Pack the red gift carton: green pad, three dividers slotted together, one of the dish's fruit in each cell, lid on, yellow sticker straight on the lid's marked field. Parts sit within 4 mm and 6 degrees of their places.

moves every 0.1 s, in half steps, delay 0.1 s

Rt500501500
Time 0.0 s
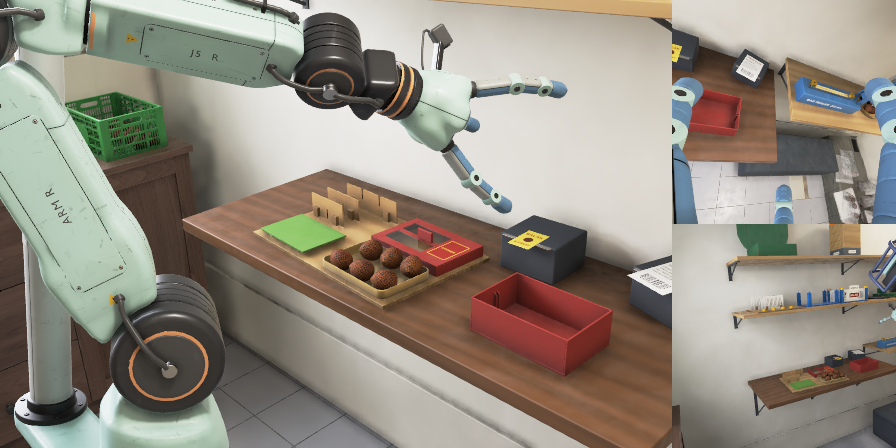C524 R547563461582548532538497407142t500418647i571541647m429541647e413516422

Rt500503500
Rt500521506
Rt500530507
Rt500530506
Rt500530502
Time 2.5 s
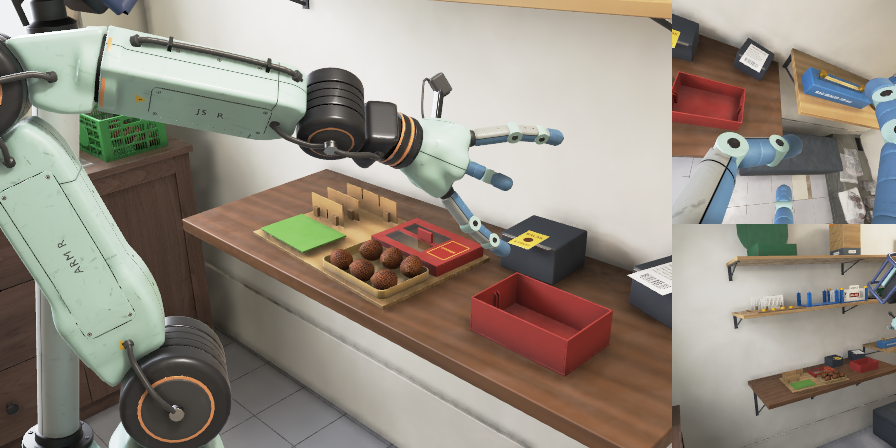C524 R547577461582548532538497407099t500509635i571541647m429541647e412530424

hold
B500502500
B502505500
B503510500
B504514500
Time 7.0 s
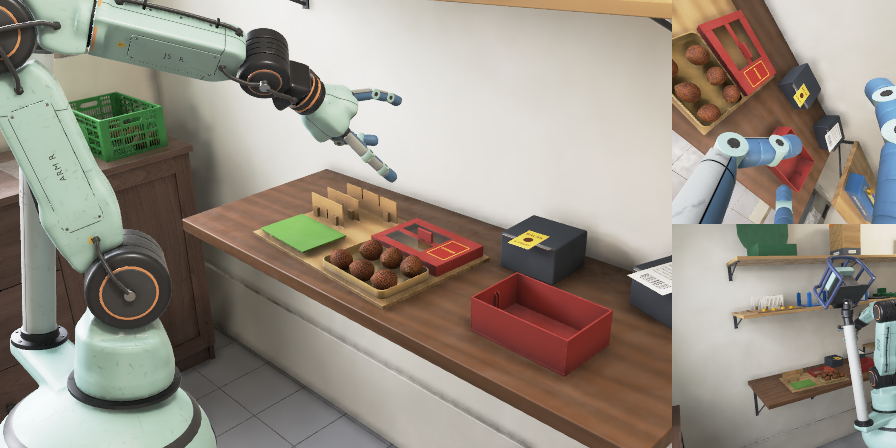C524 R509589542558567546581458459099t500509635i571541647m429541647e393526487

R489520525479468499500
R489520525479468499500
R490520527479468497500
R490520527481468496500
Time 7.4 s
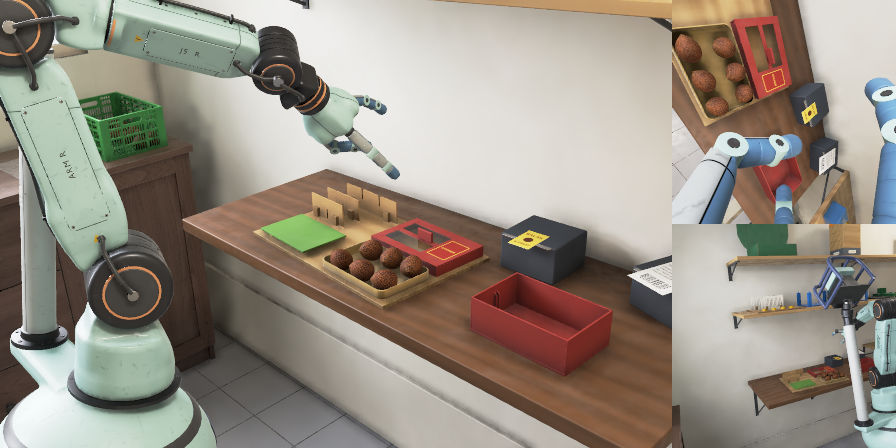C524 R507593547549573547586452484099t500509635i571541647m429541647e397525487

R489520525481468498500
R489520525481466498500
R490522527481468498500
R490520527481468496500
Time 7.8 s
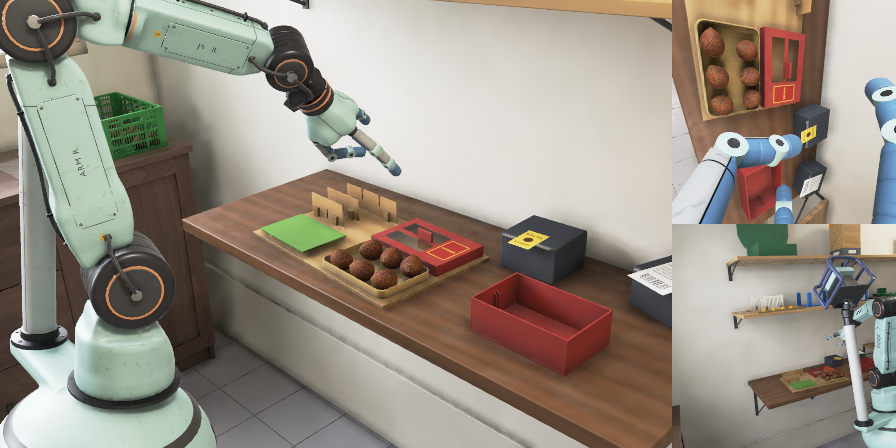C524 R504598553538580547585450516099t500509635i571541647m429541647e406524487

R490522527483466496500
R489522525483466498500
R489522525483466498500
R490524527483466496500
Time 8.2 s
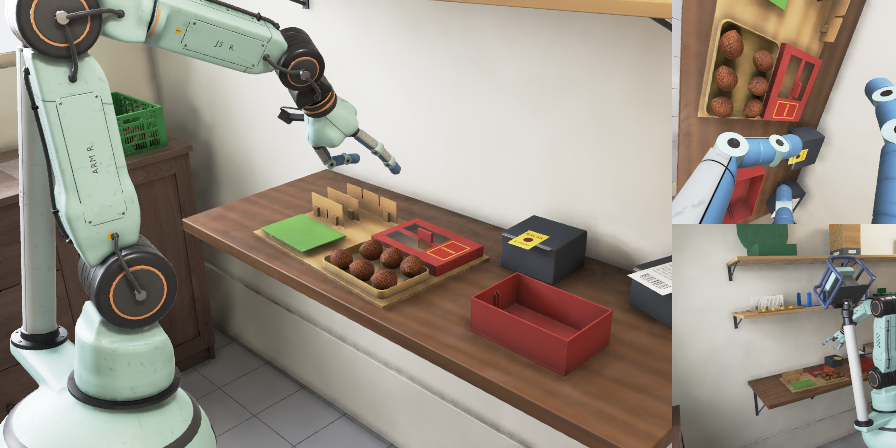C524 R501602558530584544578451540099t500509635i571541647m429541647e411523488

R490524527483466496500
R490524527485466497500
R490524527485466497500
R490524527485466497500
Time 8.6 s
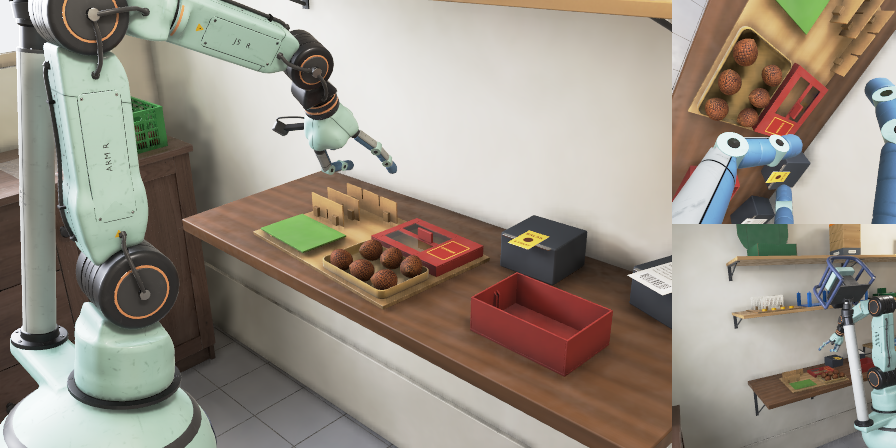C524 R499608564522589540562456564099t500509635i571541647m429541647e418523491

R490526527485464497500
R489524525485466497500
R489526525485466497500
R490526527487466497500
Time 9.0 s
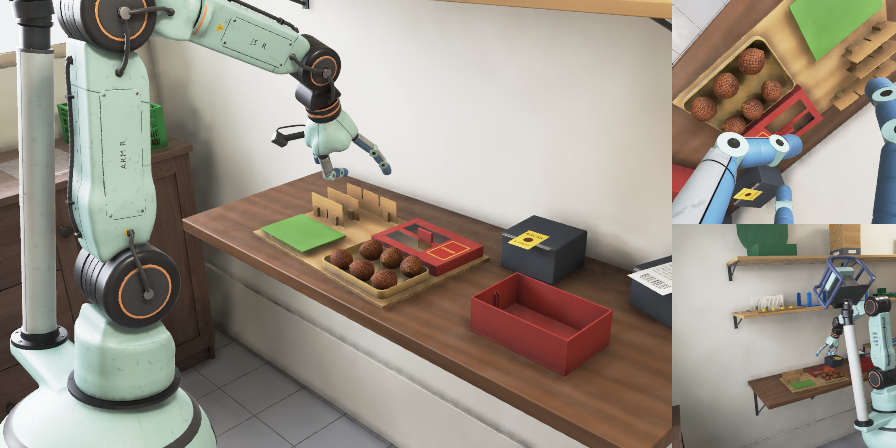C524 R496613569515593534542463583099t500509635i571541647m429541647e425524495

R490526527487464499500
R490526527485464499500
R489528525487466497500
R487528525487464497500
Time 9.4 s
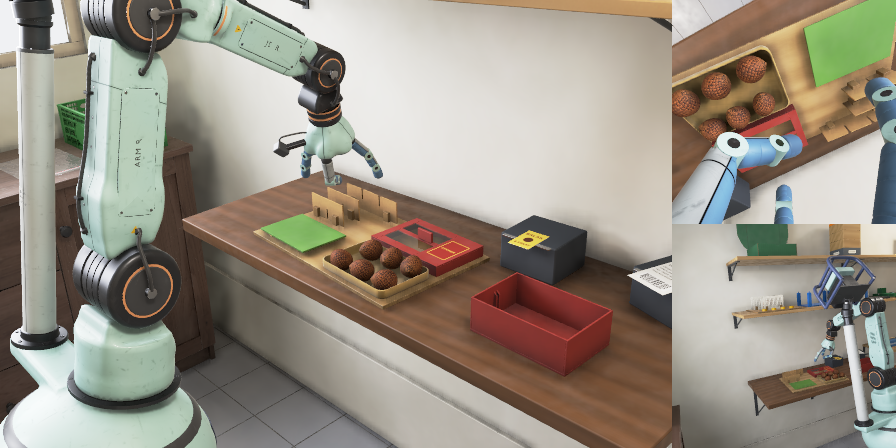C524 R494619575508596527517472595099t500509635i571541647m429541647e432525501

R487526525487464499500
R490528527487464499500
R490528527487464499500
R490528527487466499500
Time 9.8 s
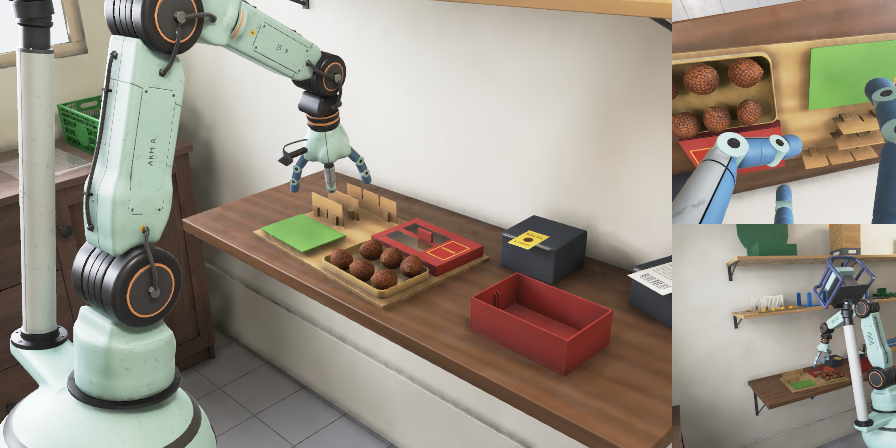C524 R491625580504598519490482598099t500509635i571541647m429541647e438528508

R488530527487464499500
R488530527489464498500
R488530527490464500500
R489532525488466501500
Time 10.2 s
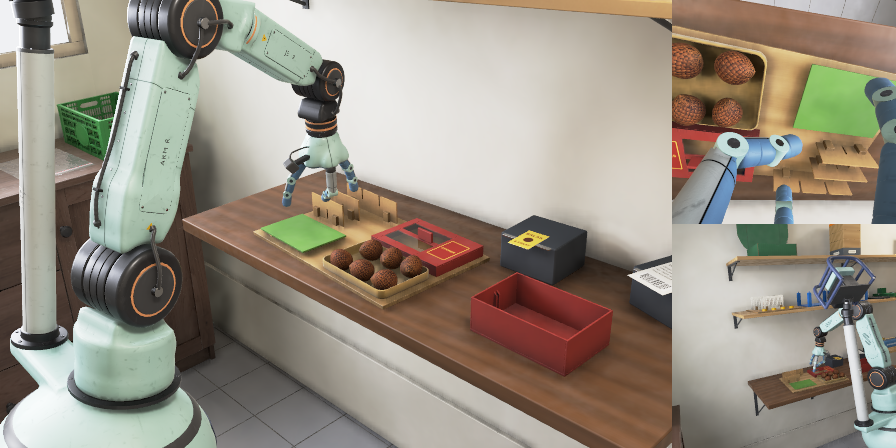C524 R488631586501600510464491593099t500509635i571541647m429541647e443531516

R489546525487466499500
R491562523489468498500
R495564515494480499500
R497554505
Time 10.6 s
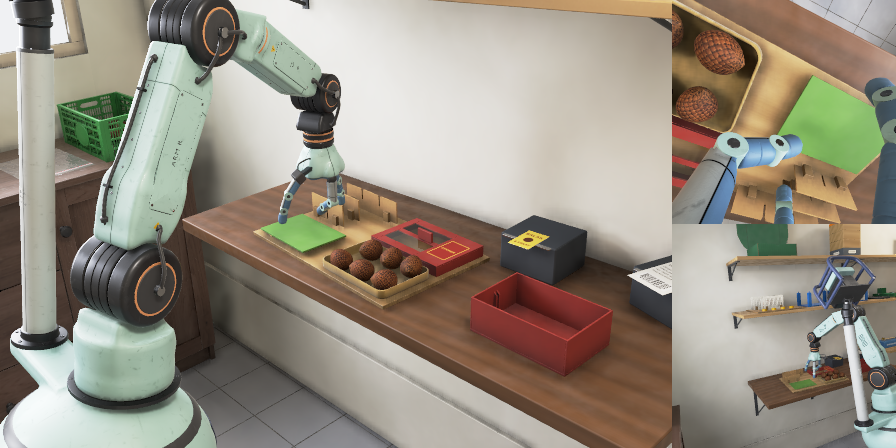C524 R486643591500600500440500580099t500509635i571541647m429541647e448538528

R498532500
hold
R500500500
hold
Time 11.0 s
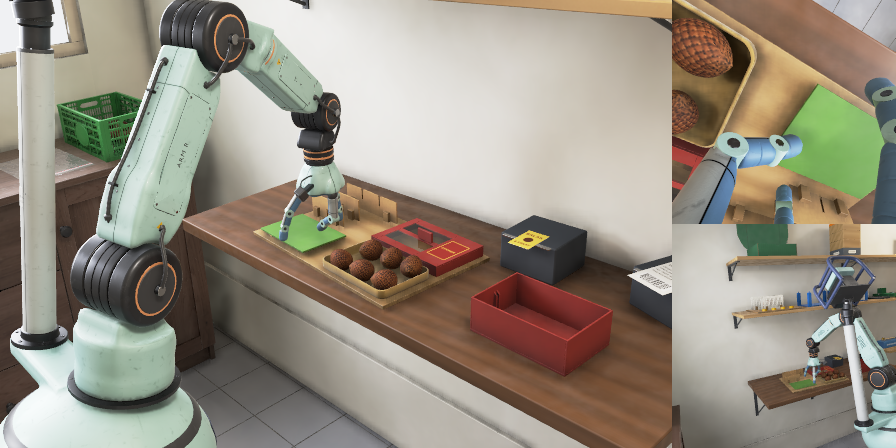C524 R486649592500600500439500579099t500509635i571541647m429541647e449539529

R500502500t500499502
R501510506
R503520512
R502524516
R501526514
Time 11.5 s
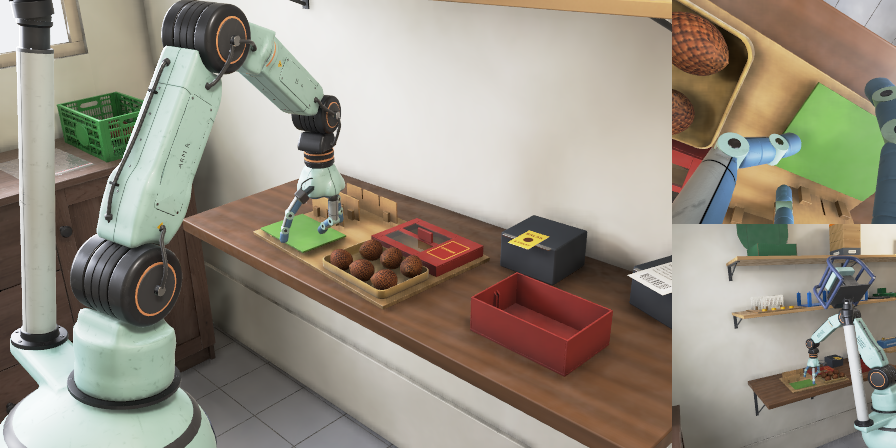C524 R486651593500600500439500579098t500508637i571541647m429541647e450540531

R502524508
R500522502
R500514500
hold
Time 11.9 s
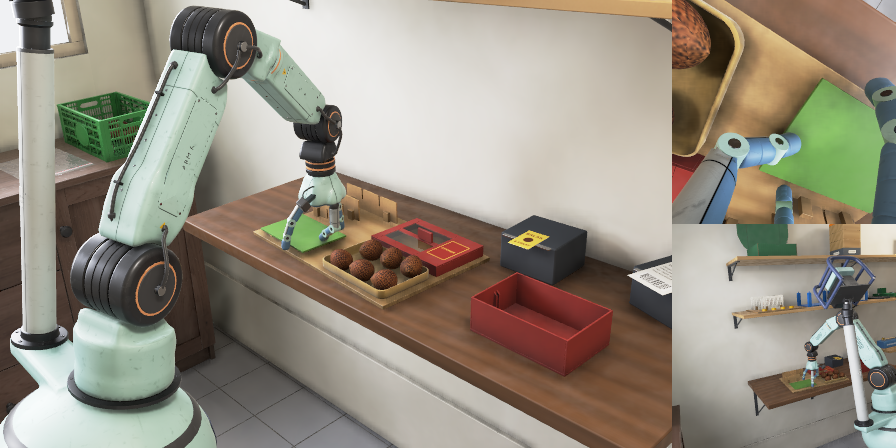C524 R486657595500600500439500579098t500508637i571541647m429541647e452543534

hold
Rt500499501
Rt500498501i502501498m498501498
Rt500499501i497498501m503498501
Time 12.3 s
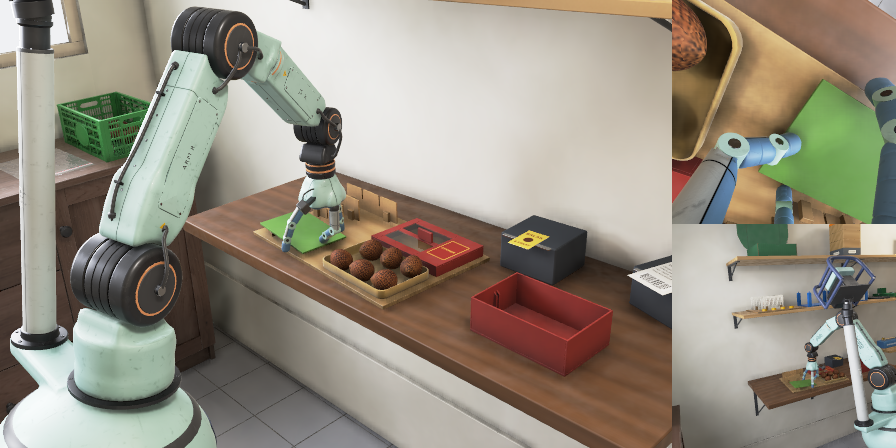C524 R486657595500600500439500579098t500507637i571541647m429541647e452543534

Rt500500499i496498501m504498501
Rt500501499i494497502m506497502
hold
Rt500500501i496498501m504498501
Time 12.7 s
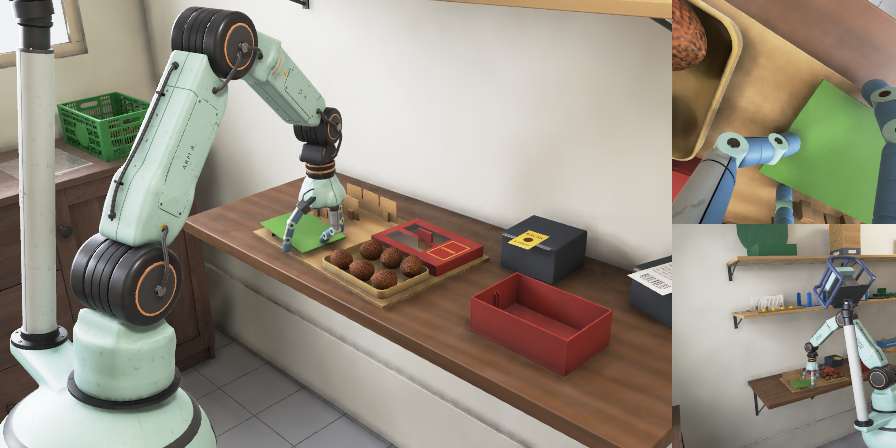C524 R486657595500600500439500579093t500507637i568539647m432539647e452543534

Rt500499502i497498501m503498501
Ri497498500m503498500
Ri497498500m503498500
Rt500499500
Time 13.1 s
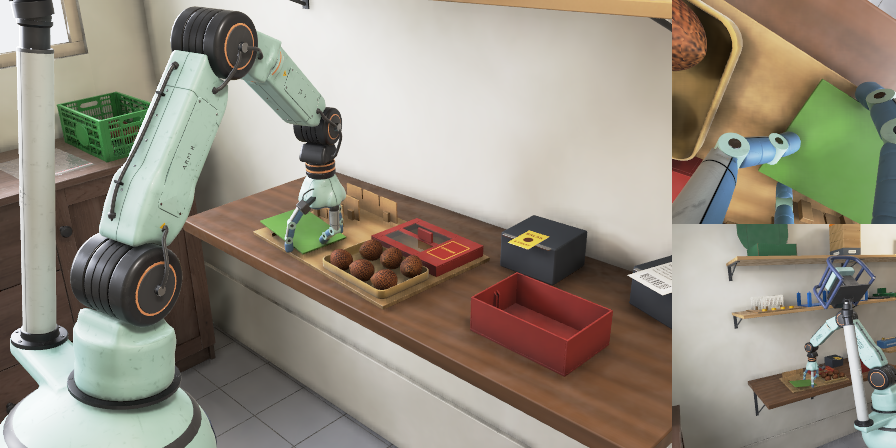C524 R486657595500600500439500579086t500507638i564537648m437536648e452543534

Rt500500499i495498501m504498501
Rt500501499i493497502m506498502
Rt500501499m506498501
hold
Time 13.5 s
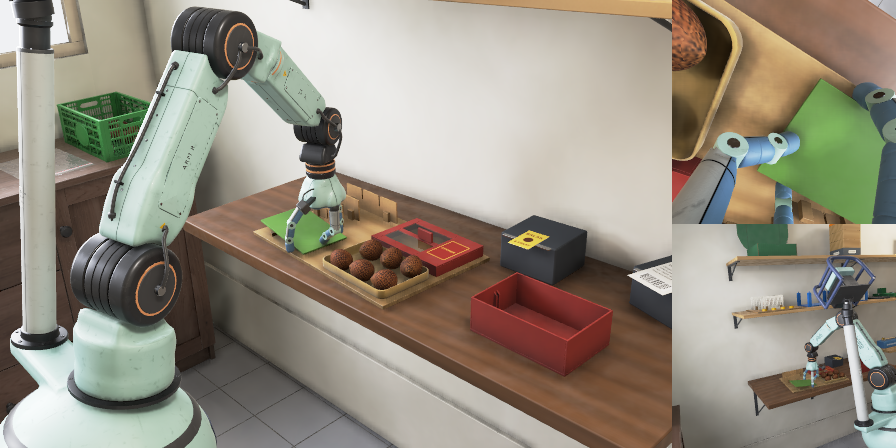C524 R486657595500600500439500579084t500507637i562535648m437535648e452543534

Ri494499501
Ri494500501
hold
hold
R500486500
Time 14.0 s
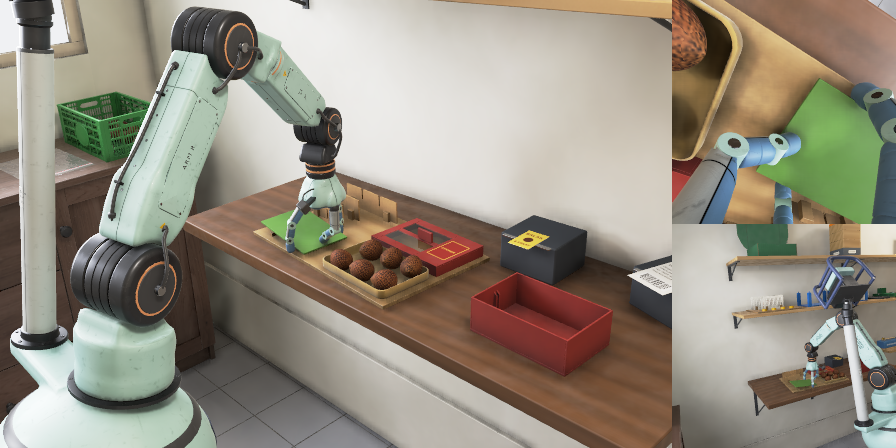C524 R486657595500600500439500579084t500507637i562535648m437535648e452543534

R500470500
R503454497
R510446490498498500500
R530450469495498497500
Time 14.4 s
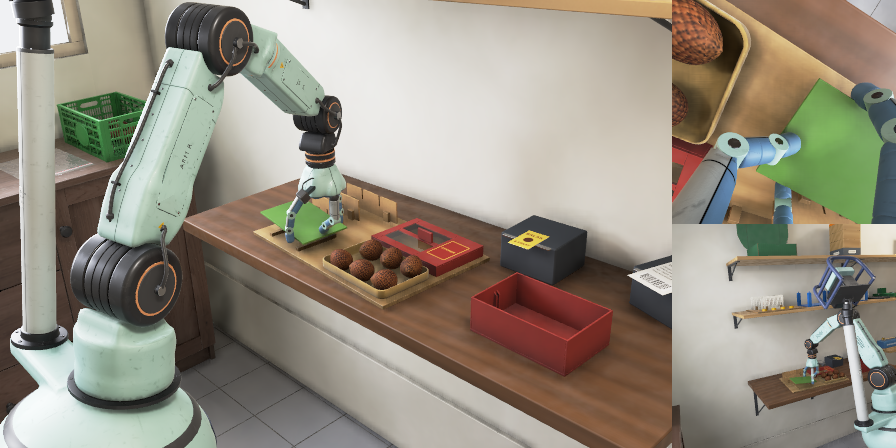C524 R487650594500600500439500579084t500507637i562535648m437535648e450541532

R552456447493500495500
R565464434492500494500
R568470429492498492500
R570472427490498492500
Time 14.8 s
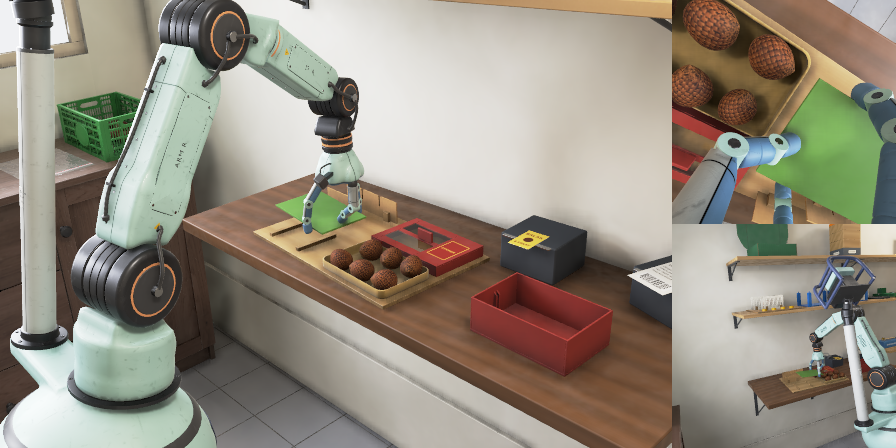C524 R500640581505600495438507578084t500507637i562535648m437535648e450537524

R570472427490498492500
R570474427490498492500
R570474427490498492500
R570476429490500492500
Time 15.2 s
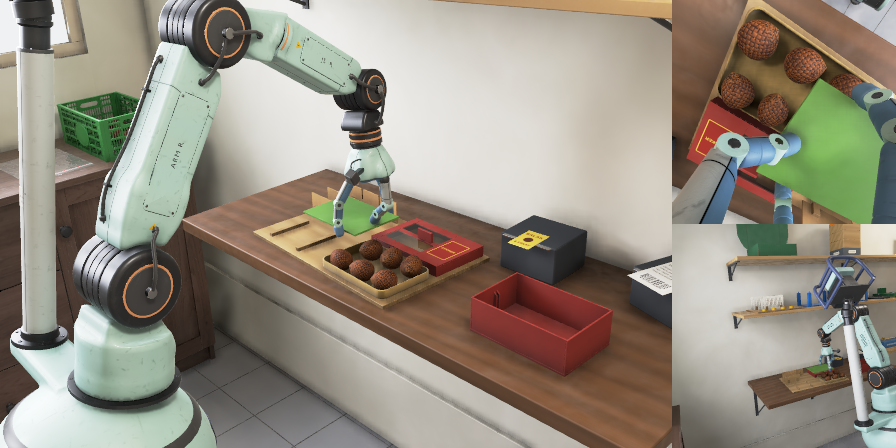C524 R516634565510599488438516577084t500507637i562535648m437535648e452535519

R572476426490500492500
R572478426490498492500
R570478429490498490500
R572478426490498490500
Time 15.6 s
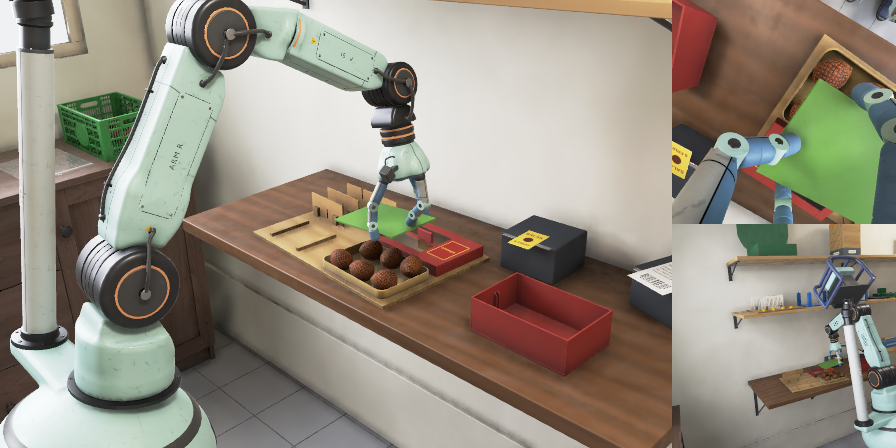C524 R530629551515597483438523575084t500507637i562535648m437535648e454535516

R572478426490498492500
R571478424490498492500
R573480424490500492500
R571480424490500490500
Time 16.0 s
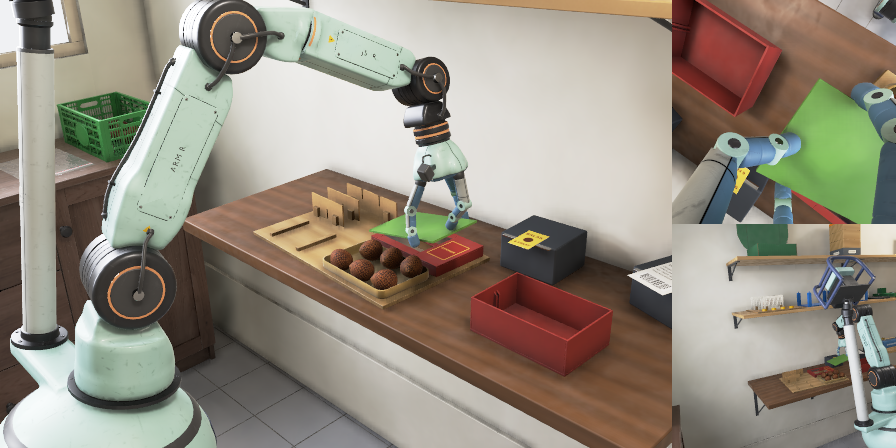C524 R548624532521595475439533572084t500507637i562535648m437535648e460537513

R572482426490498490500
R572482426490498492500
R572484426490498492500
R571484424490498490500
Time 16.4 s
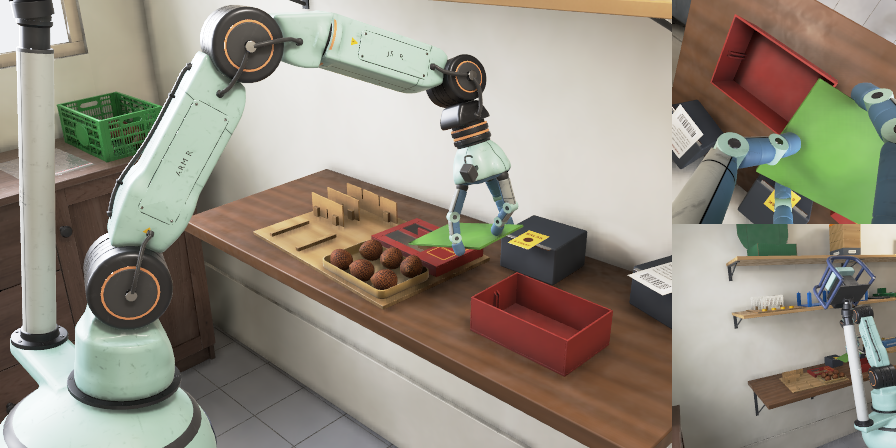C524 R562620518526592470440540570084t500507637i562535648m437535648e465539511

R572486426490500490500
R573486424490500492500
R568490429490498492500
R546510451492498494500
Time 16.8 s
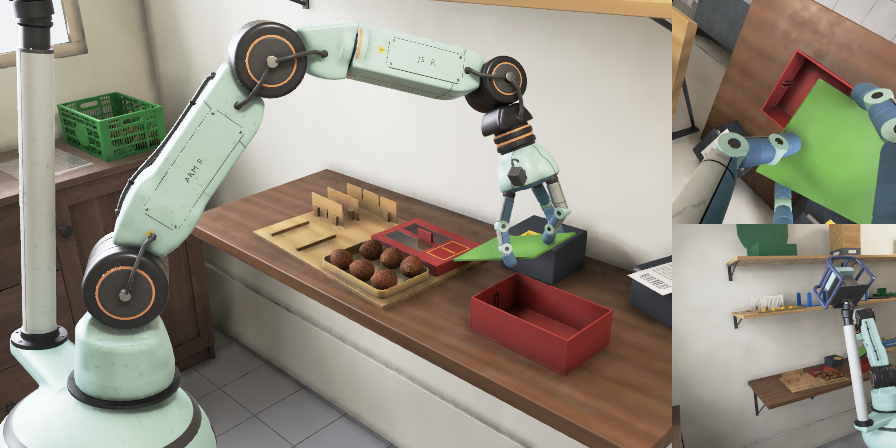C524 R579617500532587463443549566084t500507637i562535648m437535648e475546507

R525528474
R508522492
R502510500500500498500
hold
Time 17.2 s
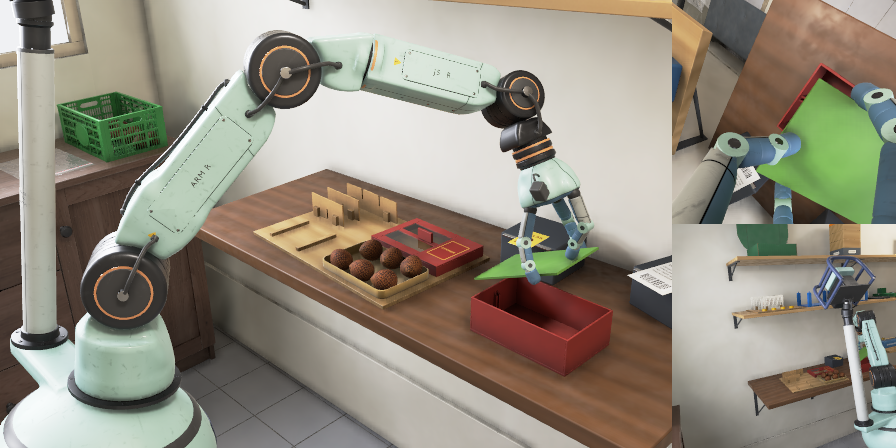C524 R583621497534586462443551565084t500507637i562535648m437535648e478548507

hold
R500498500491502498500
R498496500485506495500
R497496503481506496500
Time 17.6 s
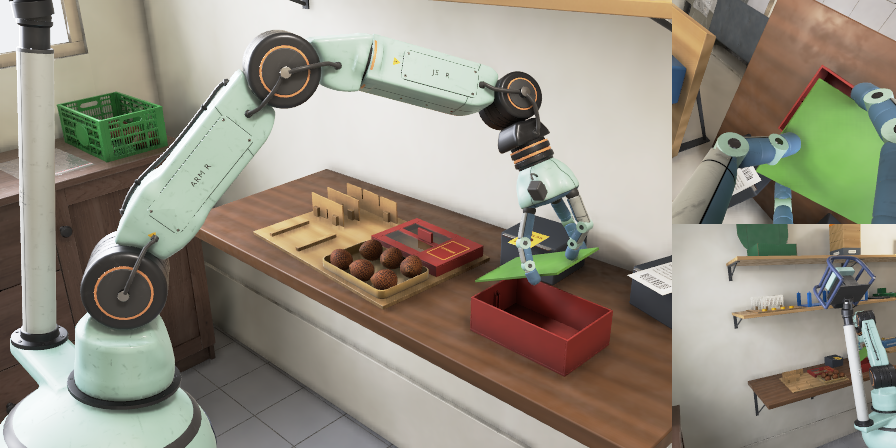C524 R583621497535583456445556563084t500507637i562535648m437535648e478548508

R496496501483506496500
R500498500489504498500
R500498500
hold
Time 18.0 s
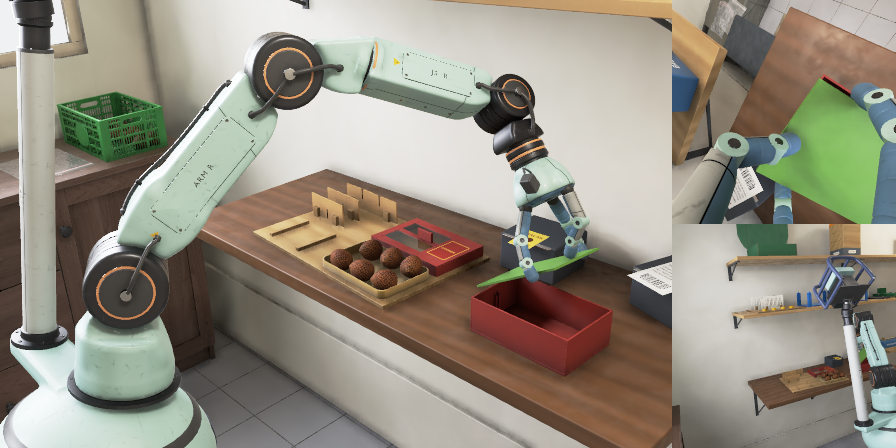C524 R582620496535578448448562559084t500507637i562535648m437535648e479549510

hold
R500502498500502498500
R502502498502504498500
R502502498502504498500
hold
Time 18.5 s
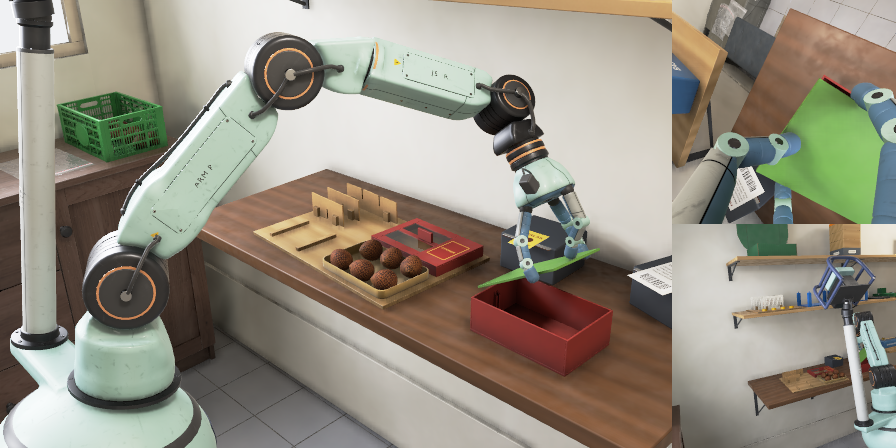C524 R582620496535578448450562560084t500507637i562535648m437535648e479549510

hold
hold
R502508498499500496500
R503514495499498494500
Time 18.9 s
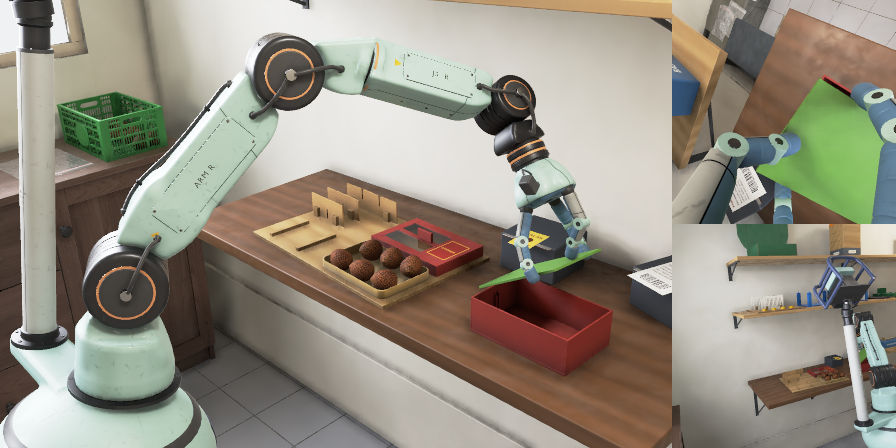C524 R583621496536578448451563561084t500507637i562535648m437535648e479549510

R501518496
R500520498
R498528500
R498534502
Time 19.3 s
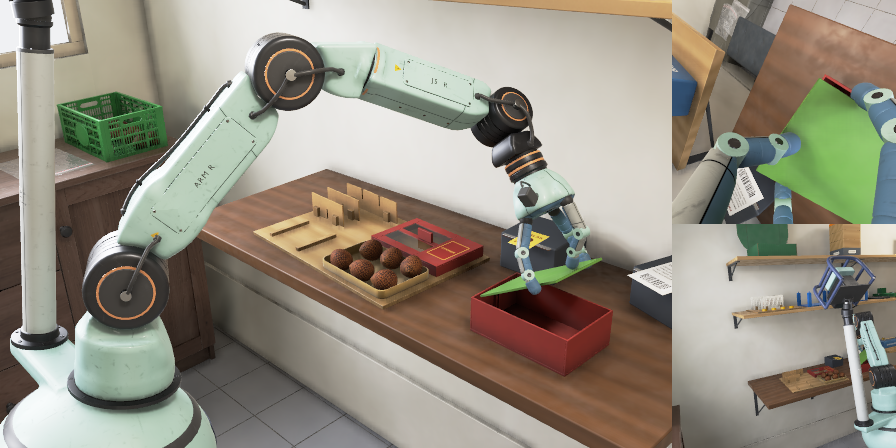C524 R583625495537577448452564560084t500507637i562535648m437535648e479550510

R497538505
R497540505
R497536505
R498530502
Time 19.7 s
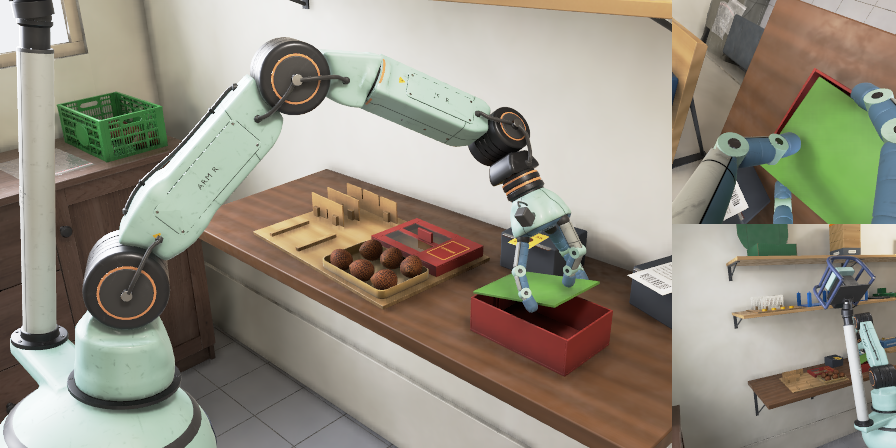C524 R582634496537577448452564560084t500507637i562535648m437535648e481552511

R498524500
R500518500
R500508500
R500502500
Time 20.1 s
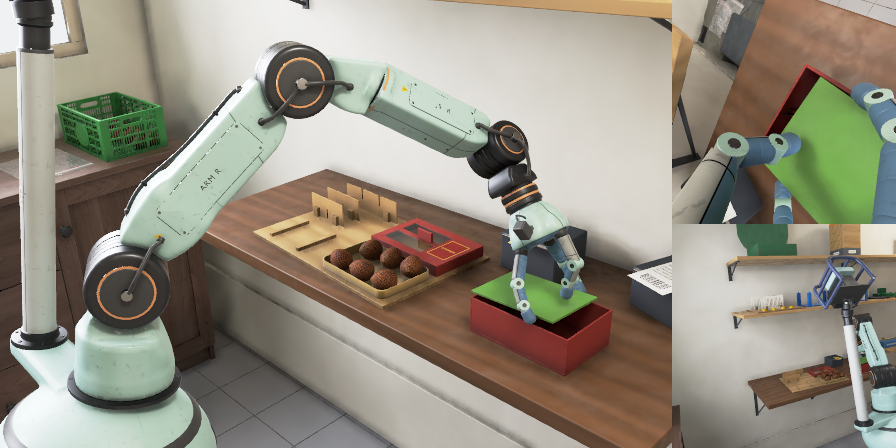C524 R582637496537577448452564560084t500507637i562535648m437535648e482553511

hold
hold
Rt500469510i481490497m520491498
R500498500t500430510i489495497m512496498
R500496500t500431510i500502499m501503500
